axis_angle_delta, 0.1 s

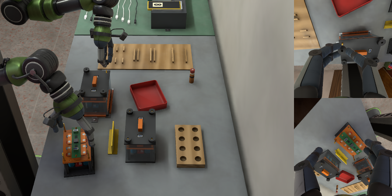R 338 -221 173, 0 0 -100, -94 34 0, 106, tips 0 -62 145, 12 61 146, -12 61 147. L 331 146 158, 0 3 -100, 0 -100 -3, 10, tips 0 14 145, 12 -13 146, -12 -13 145. Base. Camera 685 -898 1004, -14 71 -69, 98 19 0

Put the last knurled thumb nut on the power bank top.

right position: 0.0 0.0 0.0; gripper: 10.6; thumb: 0.0 0.0 0.0; index: 0.0 0.0 0.1; middle: 0.0 0.0 0.0
left position: -0.1 0.1 -0.7; rotation: 0.19 -0.98 0.00 2.0; gripper: 0.0; thumb: 0.0 -1.2 -0.5; index: 0.0 1.2 -0.5; middle: 0.0 1.0 -0.4
base: 0.0 0.0 0.0
